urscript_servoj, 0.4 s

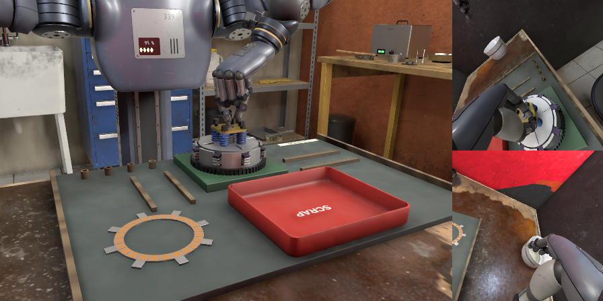R joints 107 70 -69 118 -103 106 -117, 461 -345 297, 0 0 -100, 92 -39 0, 96, tips 15 -12 123, 21 106 124, 4 106 125, -13 107 122, -28 104 102. L joints 120 40 -123 118 120 -34 -25, 429 57 108, 0 1 -100, -13 99 1, 0, tips 16 -37 124, 16 -57 126, 7 -45 63, -10 -43 56, -22 -42 51. Torso joints 530. Camera 1061 -232 268, -87 38 -31, 40 92 2
servoj([1.8727, 1.2246, -1.2103, 2.0583, -1.7951, 1.8490, -2.0395]) # right
rq_move(0) # right
set_thumb([0.015, -0.012, 0.123]) # right
set_index([0.021, 0.106, 0.124]) # right
set_middle([0.004, 0.106, 0.125]) # right
set_ring([-0.013, 0.107, 0.122]) # right
set_little([-0.028, 0.104, 0.102]) # right
servoj([2.0919, 0.6967, -2.1549, 2.0527, 2.1006, -0.5890, -0.4300]) # left
rq_move(255) # left
set_thumb([0.016, -0.037, 0.124]) # left
set_index([0.016, -0.057, 0.126]) # left
set_middle([0.007, -0.045, 0.063]) # left
set_ring([-0.010, -0.043, 0.056]) # left
set_little([-0.022, -0.042, 0.051]) # left
set_torso([0.530])

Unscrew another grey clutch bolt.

servoj([1.8725, 1.2243, -1.2105, 2.0571, -1.7958, 1.8484, -2.0406]) # right
servoj([2.2920, 0.5889, -2.3819, 2.1455, 1.9027, -0.3538, 0.0487]) # left
set_thumb([0.018, -0.051, 0.119]) # left
set_index([0.019, -0.043, 0.121]) # left
set_ring([-0.010, -0.044, 0.056]) # left
set_little([-0.021, -0.042, 0.051]) # left
